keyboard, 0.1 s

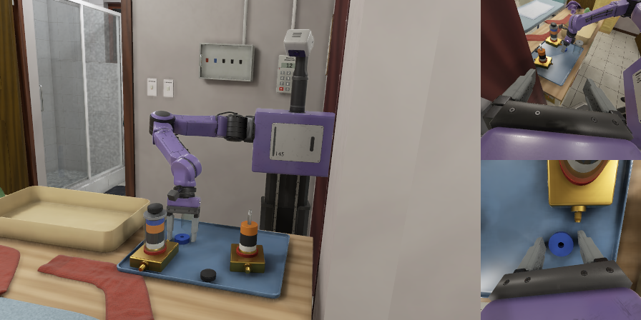R -153 495 995, -1 96 -26, -100 0 6, 64. L 345 182 1084, -85 49 -20, -18 9 98, 94. Base. Camera 521, 1 24 97, 100 -5 0

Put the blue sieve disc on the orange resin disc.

R> x21
